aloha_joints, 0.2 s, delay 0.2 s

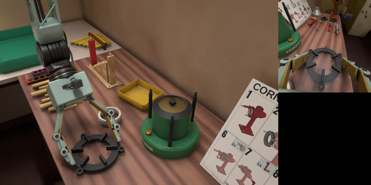R joints 5 54 125 -98 44 -1, 642 -289 812, 4 -69 -72, -100 -5 0, 144. Torso joints 155. Camera 480 -800 1397, 44 69 -58, 84 -54 0
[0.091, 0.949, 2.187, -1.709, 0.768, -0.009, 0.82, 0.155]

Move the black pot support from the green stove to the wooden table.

[0.092, 0.969, 2.181, -1.726, 0.767, 0.013, 0.76, 0.155]
